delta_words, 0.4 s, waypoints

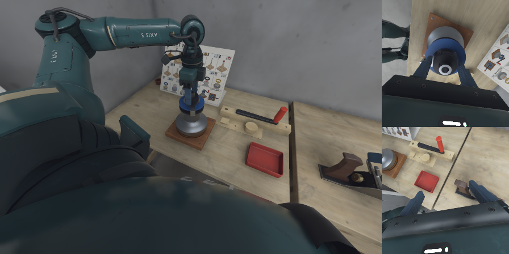R 457 248 139, -11 75 65, 99 0 16, 110. L 3 294 419, 0 100 0, 33 0 94, 62. Base. Head 41 49. Camera 496, 0 75 66, 100 0 0

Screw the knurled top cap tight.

R right 0 L near 1 cw 2 close 17 B500500500
